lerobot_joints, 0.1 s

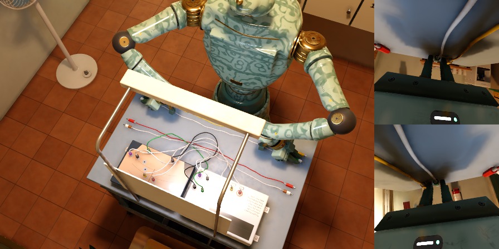R joints 102 42 -129 118 113 -132 41, 390 -357 17, 1 -74 -67, 100 1 0, 19. L joints 104 41 -133 118 113 -129 39, 383 367 16, -2 75 -66, -100 -1 2, 19. Torso joints 291. Base. Camera 989 226 1429, -36 -22 -91, -43 90 -5
{"right_j1.pos": 101.5, "right_j2.pos": 41.6, "right_j3.pos": -129.0, "right_j4.pos": 118.5, "right_j5.pos": 113.0, "right_j6.pos": -131.7, "right_j7.pos": 40.7, "right_grip.pos": 18, "left_j1.pos": 103.7, "left_j2.pos": 41.2, "left_j3.pos": -132.7, "left_j4.pos": 118.4, "left_j5.pos": 112.7, "left_j6.pos": -128.6, "left_j7.pos": 39.3, "left_grip.pos": 18, "t1.pos": 291.2, "forward.pos": 0.0, "left.pos": 0.0, "turn_left.pos": 0.0}

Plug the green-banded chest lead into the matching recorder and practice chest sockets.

{"right_j1.pos": 101.5, "right_j2.pos": 41.4, "right_j3.pos": -129.0, "right_j4.pos": 118.3, "right_j5.pos": 113.1, "right_j6.pos": -131.7, "right_j7.pos": 40.6, "right_grip.pos": 0, "left_j1.pos": 103.6, "left_j2.pos": 41.1, "left_j3.pos": -132.7, "left_j4.pos": 118.2, "left_j5.pos": 112.6, "left_j6.pos": -128.6, "left_j7.pos": 39.2, "left_grip.pos": 0, "t1.pos": 291.1, "forward.pos": -0.1, "left.pos": 0.0, "turn_left.pos": 0.0}
